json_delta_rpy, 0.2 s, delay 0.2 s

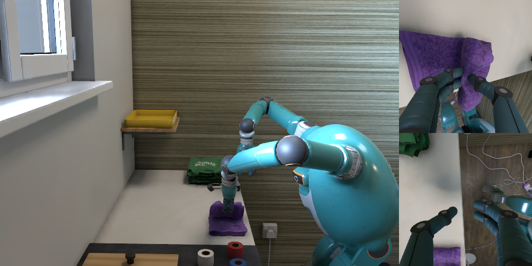R 363 -240 113, 0 0 -100, -100 -1 0, 29, tips 0 -24 145, 12 22 147, -12 22 147. L 476 111 81, 0 -45 -89, -1 -89 45, 5, tips 0 12 145, 12 -10 145, -12 -10 145. Base. Camera 595 1582 702, 0 -98 -21, -100 0 1

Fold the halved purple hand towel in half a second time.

{"left": {"position": {"x": -0.3, "y": 9.4, "z": -11.1}, "rotation": {"roll": -0.8, "pitch": 0.0, "yaw": 0.2}, "grip": 0.00}}
